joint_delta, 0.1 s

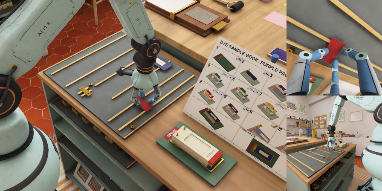R joints 8 41 109 2 24 -10, 455 -66 31, 1 0 -100, 100 1 1, 33, tips 0 -26 147, 19 15 146, -19 14 145. Torso joints 303. Base. Camera -174 -639 880, 53 48 -70, 70 -72 3

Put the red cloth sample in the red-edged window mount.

R500499501499498500485t500509497i494493497m506493497 B500500500
